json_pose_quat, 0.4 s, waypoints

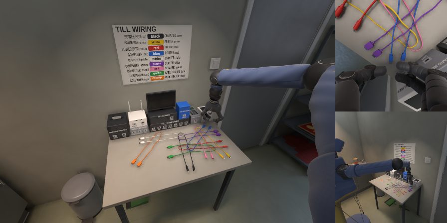R 843 -594 889, 12 -15 -98, 79 62 1, 19, tips 0 -22 159, 15 20 160, -15 20 160. Base. Head -17 32. Camera 142 -33 1499, 81 -24 -54, -29 -96 0
{"arm": {"position": [0.843, -0.594, 0.889], "rotation": [0.088, 0.435, 0.895, -0.038], "gripper": 0.019, "thumb": [0.000, -0.022, 0.159], "index": [0.015, 0.020, 0.160], "middle": [-0.015, 0.020, 0.160]}, "base": [0.000, 0.000, 0.000], "head": [-0.296, 0.561]}

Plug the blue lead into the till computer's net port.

{"arm": {"position": [0.842, -0.597, 0.834], "rotation": [0.034, 0.301, 0.951, 0.053], "gripper": 0.023, "thumb": [0.000, -0.024, 0.159], "index": [0.015, 0.022, 0.160], "middle": [-0.015, 0.022, 0.160]}, "base": [0.000, 0.000, 0.001]}
